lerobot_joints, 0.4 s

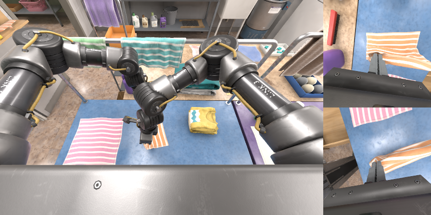R joints 86 -10 -108 113 -64 -15 120, 307 82 1051, -3 20 -98, 100 -1 -3, 2. L joints 89 16 -109 98 -63 -7 79, 515 84 1051, 8 -13 -99, -100 1 -9, 2. Torso joints 944. Base. Head 0 58. Camera 120 0 1625, 53 0 -85, 0 -100 0
{"right_j1.pos": 85.8, "right_j2.pos": -9.9, "right_j3.pos": -108.1, "right_j4.pos": 113.2, "right_j5.pos": -64.5, "right_j6.pos": -15.3, "right_j7.pos": 120.4, "right_grip.pos": 2, "left_j1.pos": 88.7, "left_j2.pos": 15.8, "left_j3.pos": -108.8, "left_j4.pos": 97.6, "left_j5.pos": -63.1, "left_j6.pos": -7.3, "left_j7.pos": 79.5, "left_grip.pos": 2, "t1.pos": 943.8, "forward.pos": 0.0, "left.pos": 0.0, "turn_left.pos": 0.0, "pan.pos": -0.1, "tilt.pos": 58.1}

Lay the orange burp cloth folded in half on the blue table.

{"right_j1.pos": 81.4, "right_j2.pos": -12.6, "right_j3.pos": -109.9, "right_j4.pos": 106.9, "right_j5.pos": -61.3, "right_j6.pos": -19.6, "right_j7.pos": 115.6, "right_grip.pos": 3, "left_j1.pos": 86.2, "left_j2.pos": 19.3, "left_j3.pos": -110.5, "left_j4.pos": 96.3, "left_j5.pos": -61.4, "left_j6.pos": -8.2, "left_j7.pos": 75.0, "left_grip.pos": 4, "t1.pos": 943.8, "forward.pos": 0.0, "left.pos": 0.0, "turn_left.pos": 0.0, "pan.pos": 0.0, "tilt.pos": 58.0}
